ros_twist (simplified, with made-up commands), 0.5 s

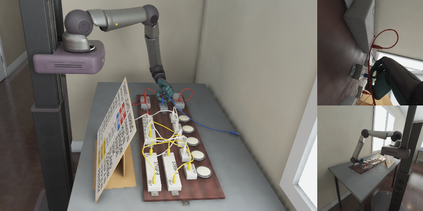R 448 105 857, -41 -76 -51, 86 -50 5, 0, tips 17 35 106, 19 56 109, 7 45 63, -10 43 56, -22 42 51. Base. Camera 253 -1192 1510, 12 88 -46, 99 -10 6

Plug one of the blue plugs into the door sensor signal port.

twist: {linear: {x: -0.004, y: 0.001, z: -0.014}, angular: {x: 0.00, y: 0.00, z: 0.00}}
gripper: {position: 0.000}
thumb: {thumb_x: 0.000, thumb_y: 0.000, thumb_z: 0.000}
index: {index_x: 0.000, index_y: 0.000, index_z: 0.000}
middle: {middle_x: 0.000, middle_y: 0.000, middle_z: 0.000}
ring: {ring_x: 0.000, ring_y: 0.000, ring_z: 0.000}
little: {little_x: 0.000, little_y: 0.000, little_z: 0.000}
cmd_vel: {linear: {x: 0.000, y: 0.000}, angular: {z: 0.000}}
